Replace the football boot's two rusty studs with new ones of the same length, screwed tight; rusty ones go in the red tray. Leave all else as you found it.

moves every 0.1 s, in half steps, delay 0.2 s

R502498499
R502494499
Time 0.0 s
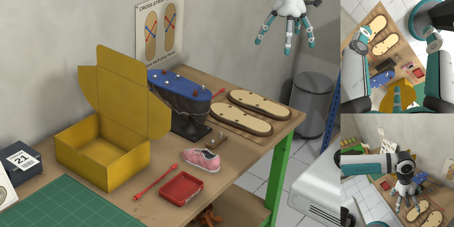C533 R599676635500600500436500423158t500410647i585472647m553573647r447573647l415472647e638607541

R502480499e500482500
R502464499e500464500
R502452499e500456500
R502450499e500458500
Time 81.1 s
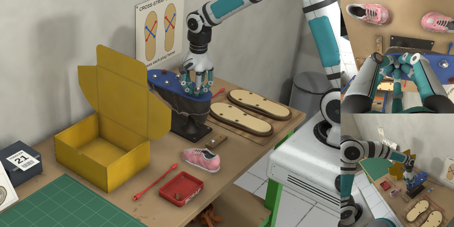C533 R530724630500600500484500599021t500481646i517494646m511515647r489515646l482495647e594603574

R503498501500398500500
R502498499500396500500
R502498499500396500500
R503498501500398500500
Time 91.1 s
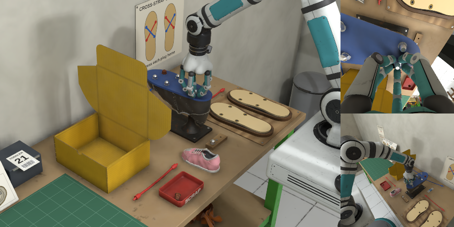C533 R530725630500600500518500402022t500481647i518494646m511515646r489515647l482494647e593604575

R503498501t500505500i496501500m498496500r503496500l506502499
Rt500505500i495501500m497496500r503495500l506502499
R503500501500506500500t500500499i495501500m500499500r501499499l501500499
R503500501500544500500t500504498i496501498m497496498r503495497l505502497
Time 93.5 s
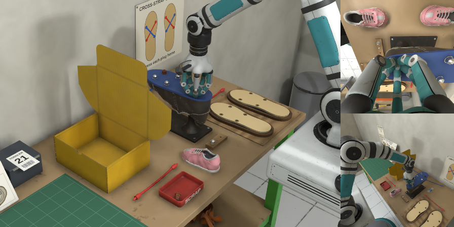C533 R530726630500600500517500599010t500488646i513495646m508511646r493510646l488497646e593604575

R501498502500604500500i484511489m488487489r507484490l517501490
R501498502500604500500m487487489l517499490
R504498502500604500500i485513489m485489489r504482490l518496490
R503498501501604502500t500509495i492509494m488496494r499486494l514491494
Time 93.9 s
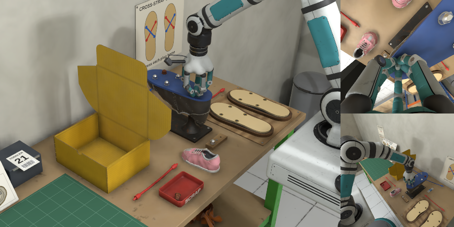C533 R530726630500600500582500558011t500487646i513494646m511509646r496512646l488500646e593604575

R502496499501604502500t500510494i491512493m486497494r498484493l517488492
R502498499500604500500t500512493i490514491m483497492r497481491l520486490
R504498500499574498500t500513492i489515490m481496491r495477490l522492488
R505498497500532500500i490516491m481498492r494476490
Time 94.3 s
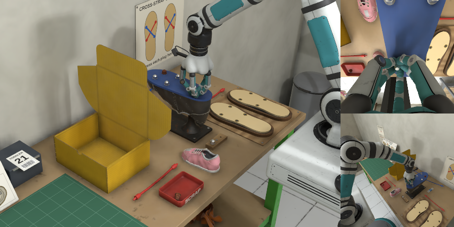C533 R530726631499600500599501483011t500487646i510493645m512505645r500514645l487499646e593604575

Ri492513493m484499494
Rt501513492i488505492m489497495r498481491l525496486
Rt501513493i488500493m493496496r504487492l521501488
R499502498t500505497i495500497m497498498r502493496l505505497
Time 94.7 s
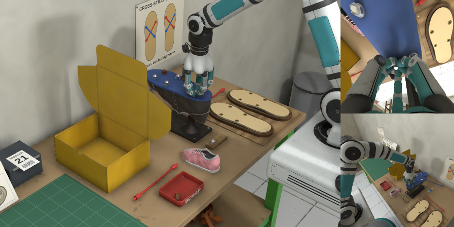C533 R531725631500600500587500452008t500486647i511500644m505509644r494509645l485495648e593604575

R499498498t500499501i501500500m501499500r502500500l496502502
R500494496r501499499l495502501
R500490496t500498500i501501500m501499499r501499499l496502501
R501490497t500497500i501500500m501500499r500500499l496502500
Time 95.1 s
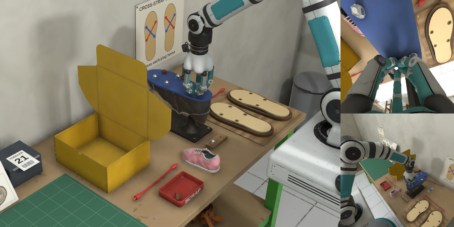C533 R531725631500600500587500451010t500487646i511499644m505511645r492512646l489490647e593604575

R502494499500498500500t500496499i502500499m502501499r499502499l495503500
R503498501500488500500t500496500m502502499r498503499l495502500
R504498500500472500500i502498501m502502501r498503500l497501500
R504498500500448500500i503497502m503502502r498502501l499500500
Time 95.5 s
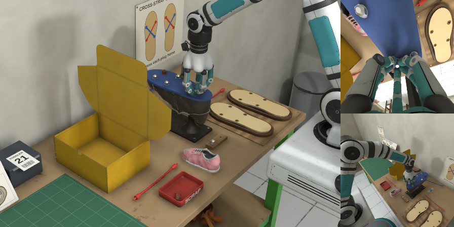C533 R530723630500600500588500452014t500483647i514499645m507512645r492512646l484493647e594603574

R502498499500424500500i503497502l501500499
R502498499500410500500i502498501m502501501r499501501
R503498501500408500500i502498501m501501501
R503500501500408500500
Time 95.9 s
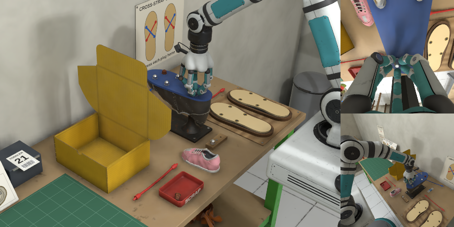C533 R530723630500600500599500488020t500481647i516496646m510514646r490515646l481494647e594603574

R503500501500408500500
R502498499500408500500
R503498498500410500500
R504498500500410500500
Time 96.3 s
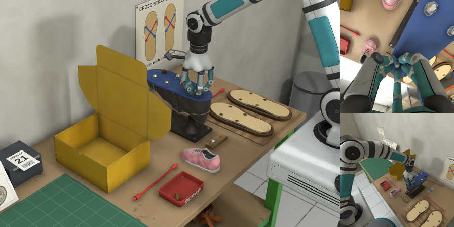C533 R530724631500600500583500555021t500481647i518494647m511515647r489515646l482494646e594604575

R503498501500408500500
R503498501500408500500
R502498499500408500500
R502504499500424500500
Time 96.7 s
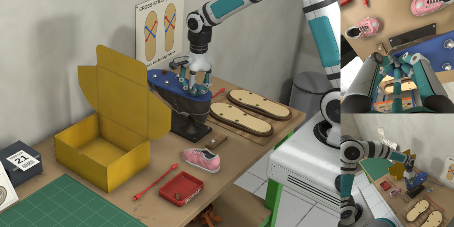C533 R530723630500600500528500596022t500481647i518494647m511515647r489515646l482494646e594603574

R503510501500448500500
R503508501500472500500
R503502501500490500500
hold
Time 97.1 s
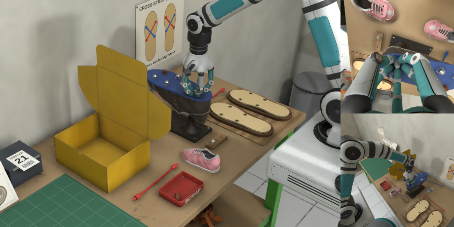C533 R530725630500600500472500596022t500481647i518494647m511515647r489515646l482494646e593604575

hold
R502500499t500503500i498501500m498498500r501498500l502501500
Rt500505500i495501500m497496500r503496500l504501500
Rt500505500m497496500
Rt500505500i495502500m497495500r503496500l505502500
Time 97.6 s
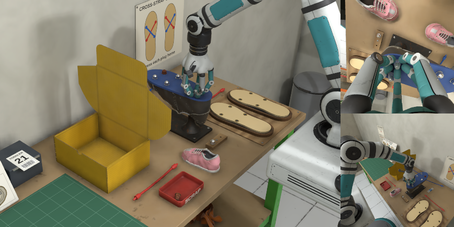C533 R530725630500600500468500595021t500481647i518494647m511515647r490515647l482494646e593604575

Rt500501500i495502500m497495500r503495500l505502500
R503498501500506500500t500502499i498501499m499498499r501499499l501500500
R504500500500544500500t500507496i492502495m495493494r505493495l507502495
R504500500500584500500t500512493i486505490m491488490r509488490l513504491
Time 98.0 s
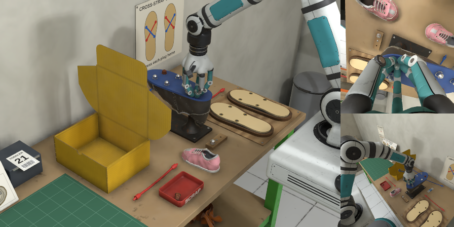C533 R530725630500600500468500595013t500485648i514495648m508511648r492512648l486495647e593604575

R503500501500602500500t500515491i482507487m487484487r510484488l518505488
R503498501501604502500t500513492i483508488m486486488l518502489
R503498501501604502500i485509490m485489489r505482490l518500490
R503496501498606501500t500508496i492510495m486495494r499485494l514496494
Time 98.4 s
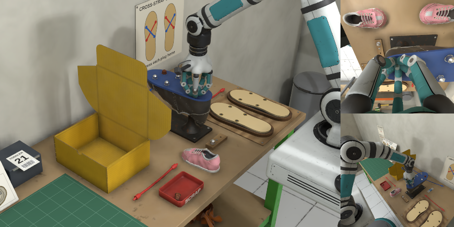C533 R530726630501600500520500598010t500487646i511494646m510508646r496512646l486499646e593604575

R503496501500606500500t500510495i491513493m483496492r497482492l515495493
R503498501500606500500t500511494i490515492m480496491r497479491l516494492
R505498497501606502500t501513492i488515490m479496490r498477489l520491489
R502498496501606502500i487511490m483494490r499480490l521490489
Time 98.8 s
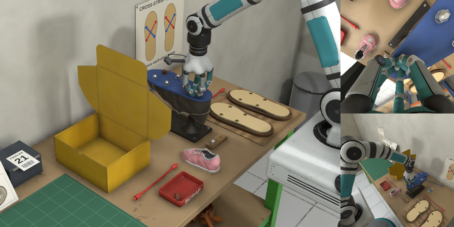C533 R530726631500600500584500554010t500487646i510492646m512504645r499514646l486501646e593604575

R500500496500606500500t501514492m484495491r497480491l522487489
R501500497500598500500t501514492i488514490m483497492r495479491
R499500494500562500500t501515492i485506490m484500494r495481492
R495500496t501515491m490489491r494486495
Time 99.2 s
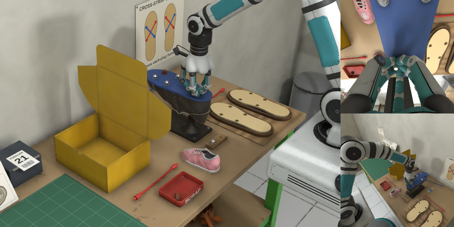C533 R531726631500600500597500477008t500486647i510495645m509505645r500512645l485505645e593604575

R496502498500504500500t501515491i486508490r500486493l521487489
Rt501516491m491491493r500486493
hold
Rt501512493i489506492m493493494r500489495l515495492
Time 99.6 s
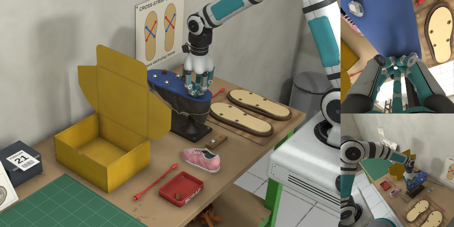C533 R531725630500600500588500452007t500485647i510496645m506506644r494509645l487501645e593604575

R497500499t500504498i496502498m498498498r500496499l506498498
R497498499t500499500i500499500m500500499r499500500l500501500
R496496498i501500500m500500499r499500500l499500500
Rt500499500
Rt500499499i500500499m500500499r499499499l500499499
Rt500497500i502499499m500501499r497501499l498499500
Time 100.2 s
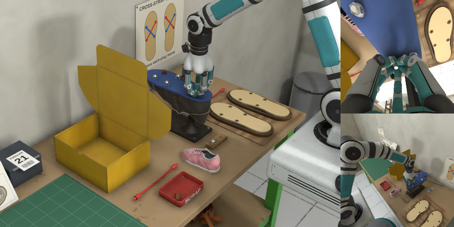C533 R531725630500600500587500451011t500484648i512495646m508509645r494511646l485501646e593604575

R502488499t500495500i506498500m503505500r495504500l496497501
R501476502t500496500i507498500m504507500r494505500l497496501
R492464514500496500500t500498499i505499501m503506501r496504501l498496501
R480460530500490500500t500500499l499497500
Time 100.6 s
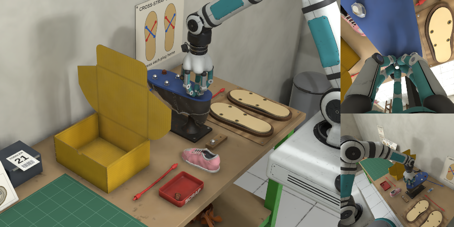C533 R530724630500600500587500452016t500481647i514495645m509511645r492513645l483499646e593604575

R465474552498484501500m501501501l499498500
R452490573498480501500
R445498582500478500500
R447500581500478500500l500499500
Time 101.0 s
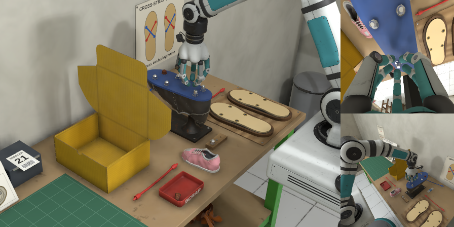C533 R525717637500600500591500458025t500479646i519494646m512516646r488517646l481495646e592605577

R450498574501478502500
R454498570501480502500
R459498562503482501500
R464502555503486501500
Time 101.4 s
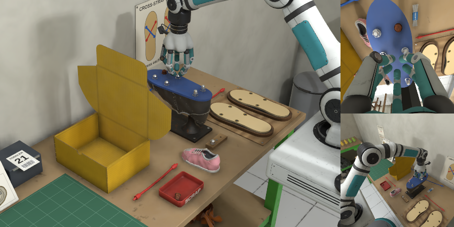C533 R513717655500600499596499474025t500479646i519494646m512516646r488517646l481494646e582618589

R473514541501490502500
R483528526501492502500
R493530513
R500526504
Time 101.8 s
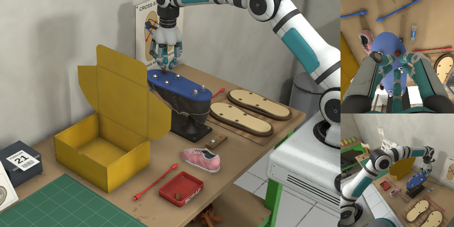C533 R504719667500600500599500485025t500479646i519494646m512516646r488517646l481494646e575631597

R503518501
R503512498
R502506499
hold
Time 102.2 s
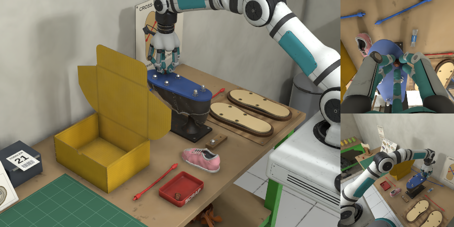C533 R503725668500600500599500487025t500479646i519494646m512516646r488517646l481494646e573635599

hold
hold
R503498498t500503500i498501500m498498500r502498500l503501500
Rt500504500i496501500m497497500r502497500l504501500
Rt500504500r503497500
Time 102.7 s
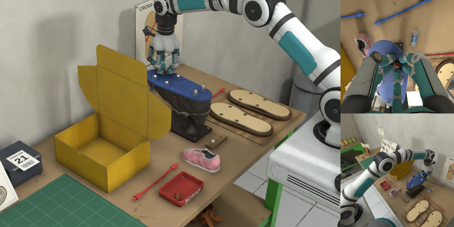C533 R503726668500600500599500486025t500479646i519494646m512516646r488517646l481494646e573635599

Rt500504500i496501500m497497500r503497500l504502500
Rt500504500i496502500m498497500r503496500l504502500
Rt500505500i496502500m498496500l505502500
Rt500499500i495502500m497496500r503496500l500500499
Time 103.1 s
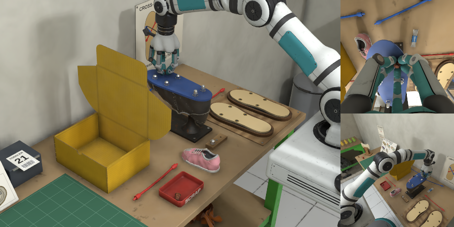C533 R503726668500600500599500486016t500484647i515495646m509513646r491513646l485495647e573635599

R503500498500492500500t500501499i498500499m499499499r501499499l502500499
R503500498500456500500t500507496i492502495m496494495r504493495l509503495
R502500499500418500500t500512494i486504491m492489492r508489491l516505491
R502498499500400500500t500513493i483505489m492487491r510487490l517506490
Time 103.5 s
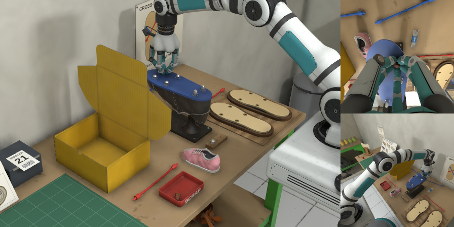C533 R503726668500600500600500493013t500484647i514496647m508511647r492511647l486495647e573635599

R502498499500396500500t500510495i485502492m495488493r510491493l513506493
R502498499500396500500i485500492m497486493r512492493l511509493
R504498500500396500500t500510495i484498492m498484492r515493492l511512492
R504498500500396500500t500512493i482498490m497481490r517492490l513514490
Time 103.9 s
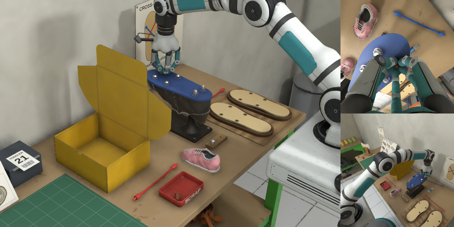C533 R503726668500600500577500563011t500487646i513500646m504513646r489508646l489493646e573635599

R504498500500396500500i481499489m496481489r517491489l514514489
R503498501500396500500i481503488r514489490l514510490
R500498500500396500500i482506488r511488490l514508490
R500498500500396500500l514506491
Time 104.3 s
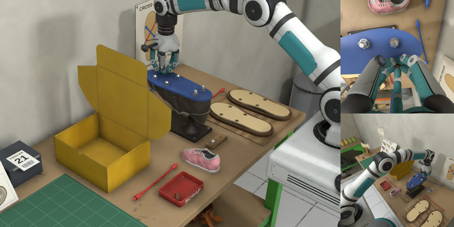C533 R503726668500600500509500600010t500487646i512493647m508511646r494511646l489498646e573635599

R500498500500396500500
R502498499500396500500i483508488
R501498497500396500500
R501498497500396500500
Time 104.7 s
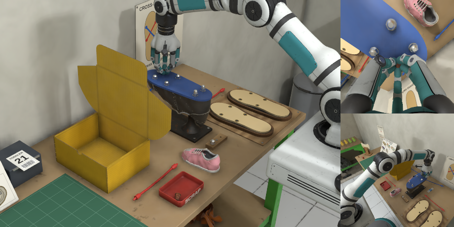C533 R503726668500600500436500576010t500488646i513493646m509511646r494510646l489497646e573635599

R501498497502396499500i482509488l513506491
R502498496502396499500
R502498496500396500500i483510488l513505491
R502498496500396500500
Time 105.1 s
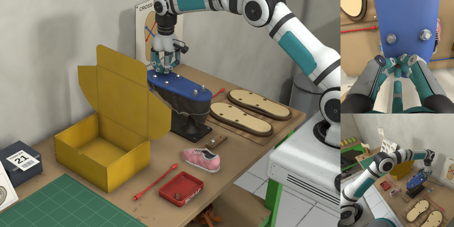C533 R503726669500600500400500508010t500488646i513494646m509511646r494511646l489497646e573635599

R502498496500396500500
R504498495500396500500
R505498497500396500500i483511488r510488491l513505492
R505498497499396498500
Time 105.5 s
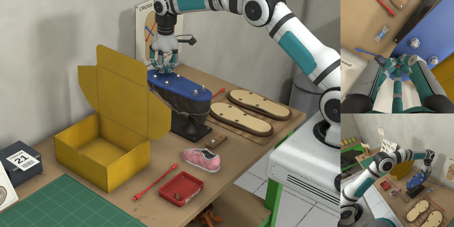C533 R503726669500600500425500434010t500488646i513494646m508511646r494510646l489497646e573635599

R505498497499396498500
R505498497500396500500
R506498499500396500500
R506498499500398500500
